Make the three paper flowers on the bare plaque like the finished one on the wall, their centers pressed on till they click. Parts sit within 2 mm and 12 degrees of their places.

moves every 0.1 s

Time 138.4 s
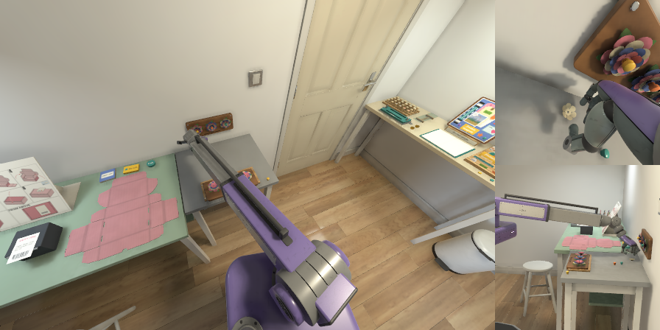C551 R426697441501600499500501600021t516520605i516576605m507536586r492531578l482532570e444642392

R495511513501494501500
R499506505
hold
hold
hold
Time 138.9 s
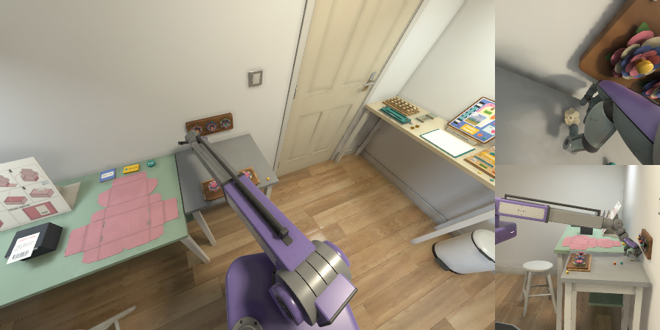C551 R425699444500600500497500600021t516520605i516576605m507536586r492531578l482532570e444645395

hold
hold
R500498499
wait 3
R501502499
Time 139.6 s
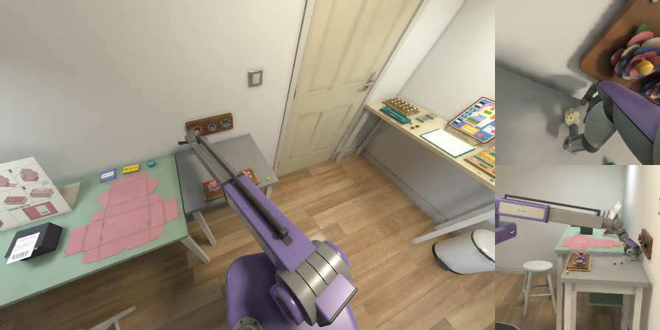C551 R425699444500600500497500600021t516520605i516576605m507536586r492531578l482532570e444645395

R501506499
R501509499
R501510499t500501499i500498500
R501509499t501504498i501495500
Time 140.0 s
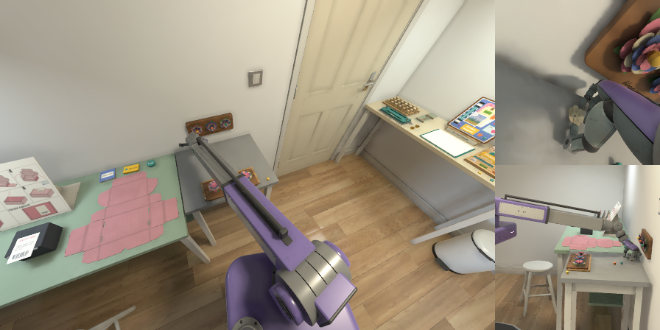C551 R425703443500600500497500600020t516521605i517575605m507536586r492531578l482532570e444648395

R501506500t501504499
R501503500t501505499i501495500
R501501499t500504500i500495500
R501500499t500499500i500499500
Rt500499500m500499499r500500499
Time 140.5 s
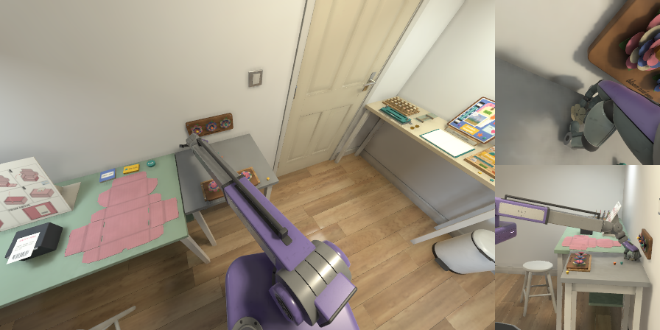C551 R425705444500600500497500600014t517524604i517570605m507536586r492531578l482532570e444650395

Rr500500498l501500499
R501499499t500501500
R501493499m500500499
R502485497500499500500
R507472492500496500500i500499500
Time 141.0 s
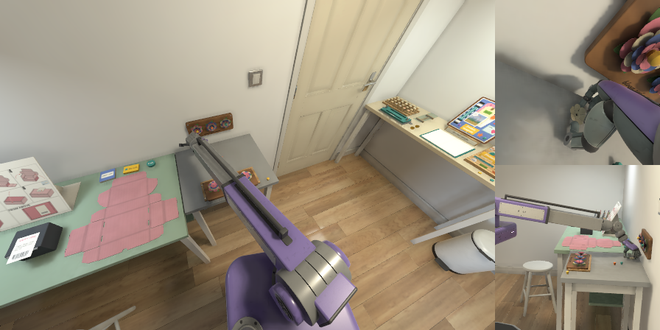C551 R425701443500600500496500600014t517524604i517571605m507536585r492531577l482532569e444648395

R514464485500492500500
R524465482500487500500r500499498
R531471480500482501500
R537483477499480501500t500501499
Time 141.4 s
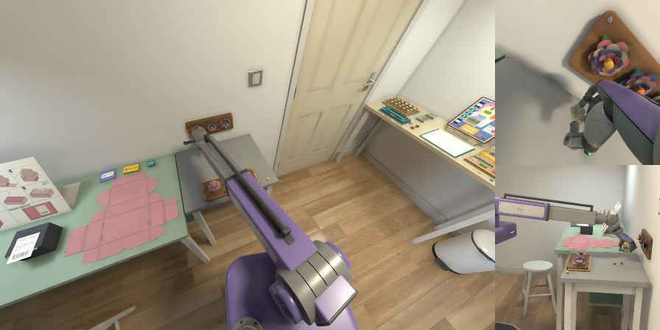C551 R434689436500600500477500597013t517524604i517570605m507536585r492531576l482532569e456637389

R540491472499480500500
R542496469500479500500i500499500
R542498469500479500500
R543499469500479500500
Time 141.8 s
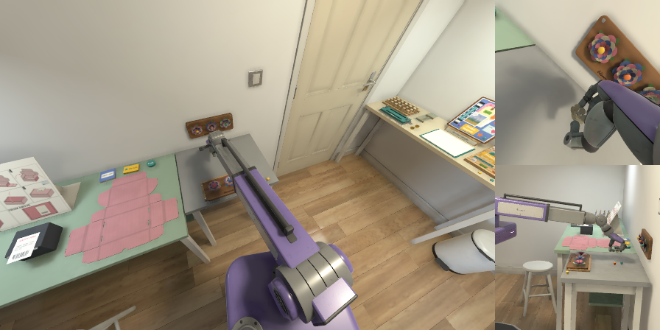C551 R450688424500600500451500587013t517525604i517570606m507536585r492531576l482532569e476635381

R543499468500479500500i500498499
R543499468499479500500
R542499469499480500500
R543500469499479500500
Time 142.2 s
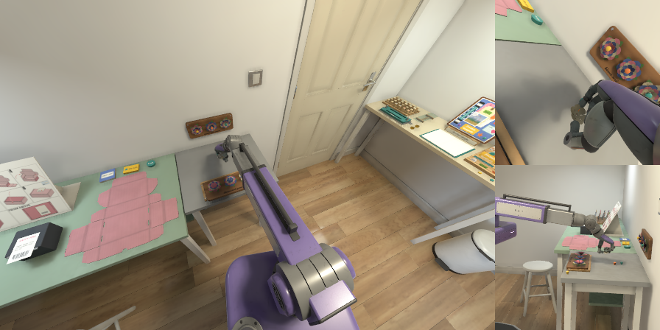C551 R466688412500600500429499570013t517525604i517570605m507536585r492531576l482532569e496635372

R543500469500479500500i500499500
R543500468499479499500
R543499469499479499500
R543499469499479499500
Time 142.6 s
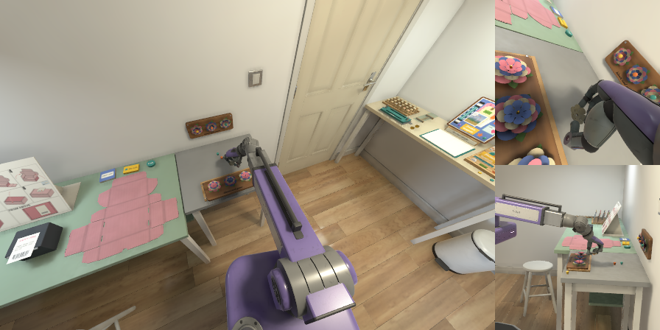C551 R481688401500600501414500550013t517525604i517570605m507536585r492531576l482532569e513634366

R542500470499479500500
R539500472499481500500
R534500475499483499500
R525500481499487499500
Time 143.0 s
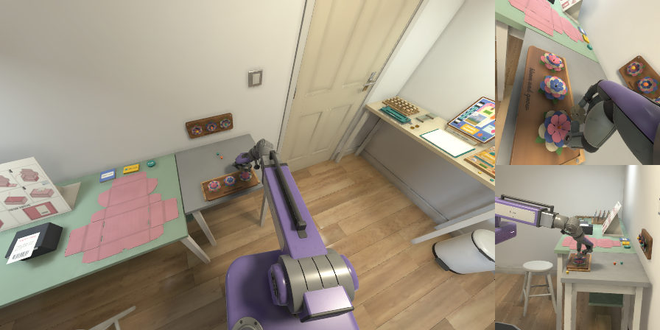C551 R497688389500600501403499524013t517525604i517570605m507536585r492531576l482532569e527634361

R516500488499491499500
R509500495499495499500
hold
hold
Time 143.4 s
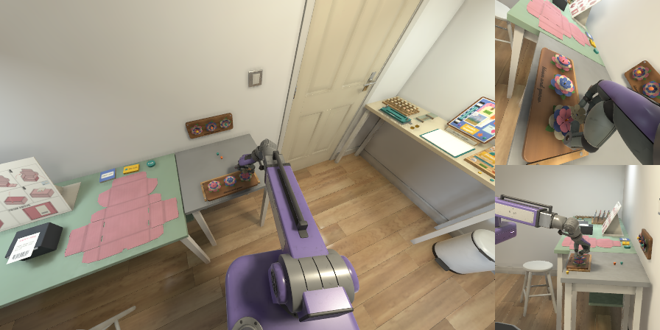C551 R500688387500600500402500518013t517525604i517570605m507536585r492531576l482532569e530634361

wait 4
R501500500
hold
hold
hold
R501506498
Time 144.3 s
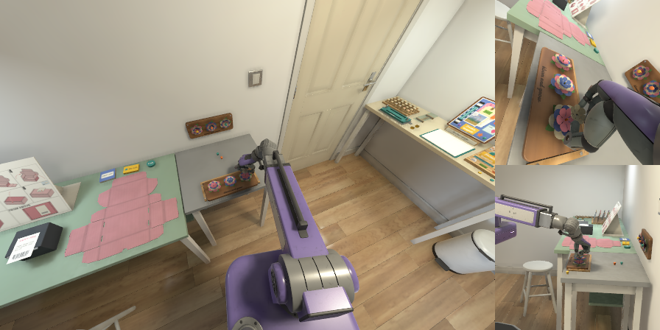C551 R500688387500600500402500518012t517525604i517570605m507536585r492531576l482532569e530634361

R502513497500501500500
R502515497
R501511499
R501507500
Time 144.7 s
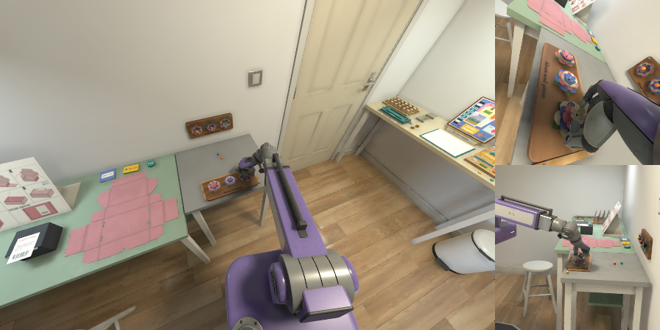C551 R500694387500600500402500519012t517525604i517570605m507536585r492531576l482532569e531638360

R501505499
R501504499
R500503499
hold
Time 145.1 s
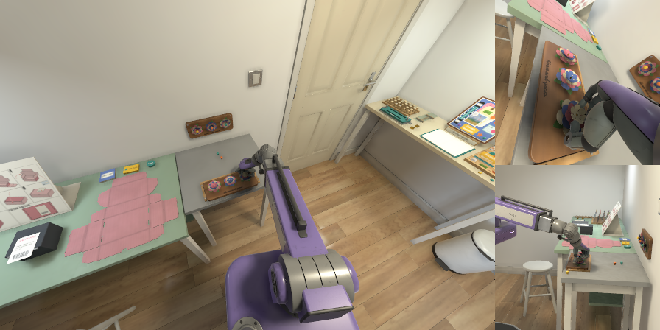C551 R500695387500600500402500519012t517525603i517569605m507536585r492531576l482532569e531640360

R501500500
hold
hold
hold
Rr500500499
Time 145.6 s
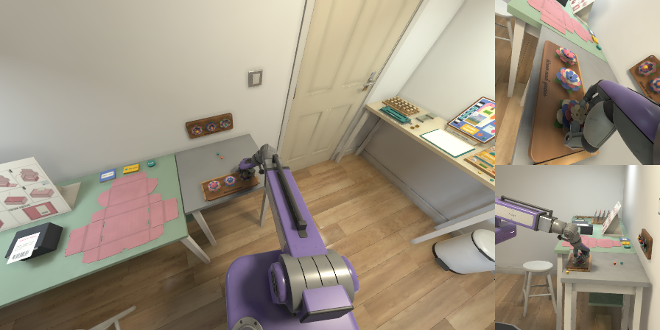C551 R500696387500600500402500519012t517525603i517569605m507536585r492531576l482532569e531640361

R500498500r500500499
Rt500499500i500501500r500499500
Rr500499500
Rt500498500i500502500r500500499
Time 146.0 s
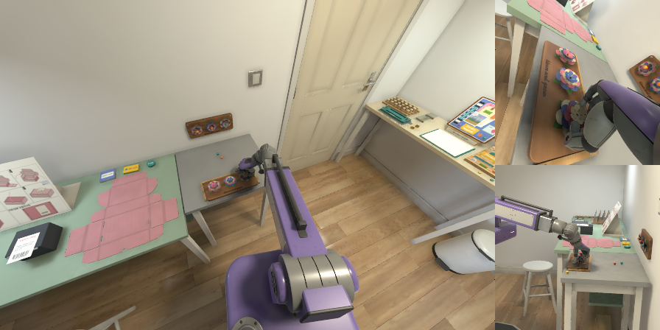C551 R500695387500600500402501519013t517524603i517570605m507536585r492530576l482532569e531640361

Rr500500499
Rt499497501i499503500
R501499499i499503500m500500501r500501501l500500501
R501496499t500498501m500500502
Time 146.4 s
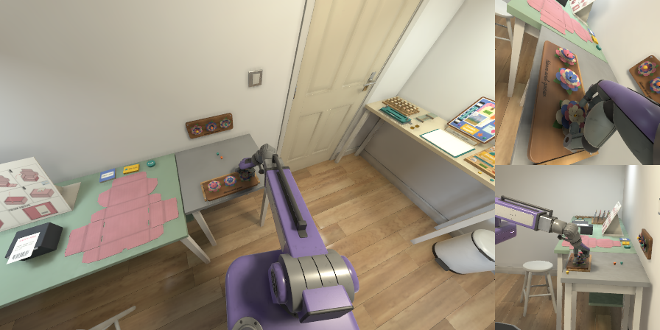C551 R500695387500600500402500519017t516522604i517573605m507536585r492531576l482532569e531640361

R501491499r499501501l500500502
R501486500
R501483499
R501484499
